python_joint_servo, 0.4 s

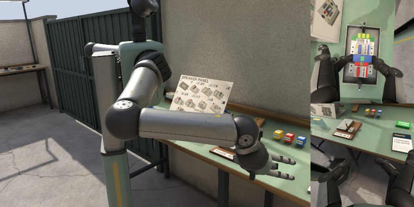R joints 112 119 -117 104 -63 39 118, 351 -479 150, 47 67 -58, 82 -58 -1, 58, tips 0 -38 145, 23 103 129, 0 37 146, -23 103 129. L joints 82 145 -102 131 -65 22 106, 125 456 118, 25 -41 -88, -86 -52 -1, 37, tips 0 28 144, 23 -87 142, 0 -26 146, -23 -77 145. Torso joints 795. Base. Camera -63 -1149 603, 14 95 -29, 98 -16 -6
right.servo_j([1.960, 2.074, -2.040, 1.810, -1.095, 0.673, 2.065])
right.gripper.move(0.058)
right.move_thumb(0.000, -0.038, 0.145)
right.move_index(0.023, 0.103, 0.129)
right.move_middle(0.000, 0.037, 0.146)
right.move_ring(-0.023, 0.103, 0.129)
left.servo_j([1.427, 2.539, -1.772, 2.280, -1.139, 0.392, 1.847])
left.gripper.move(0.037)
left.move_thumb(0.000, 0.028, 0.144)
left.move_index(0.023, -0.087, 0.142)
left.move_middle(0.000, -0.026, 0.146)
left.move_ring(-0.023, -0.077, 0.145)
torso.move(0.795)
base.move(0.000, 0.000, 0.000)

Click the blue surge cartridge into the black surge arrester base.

right.servo_j([1.960, 2.074, -2.043, 1.809, -1.093, 0.673, 2.064])
right.move_thumb(0.000, -0.039, 0.144)
right.move_index(0.023, 0.104, 0.129)
right.move_middle(0.000, 0.038, 0.146)
right.move_ring(-0.023, 0.102, 0.129)
left.servo_j([1.452, 2.531, -1.810, 2.262, -1.141, 0.367, 1.827])
left.gripper.move(0.022)
left.move_thumb(0.000, -0.003, 0.131)
left.move_index(0.023, -0.089, 0.140)
left.move_middle(0.000, 0.020, 0.121)
